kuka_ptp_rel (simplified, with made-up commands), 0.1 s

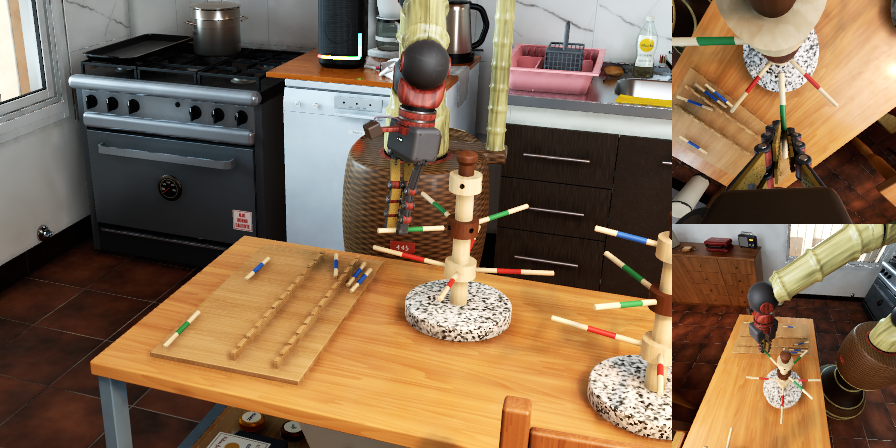R joints -9 20 25 75 -8 56 -115, 695 70 218, 8 -11 -99, 78 62 0, 8. Torso joints 177. Base. Camera 2093 287 795, -90 -21 -38, -23 97 0

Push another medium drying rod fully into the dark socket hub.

PTP_REL {A1 -0.20, A2 -0.22, A3 0.11, A4 0.27, A5 -0.03, A6 -0.13, A7 0.23}
GRIP(0.0)
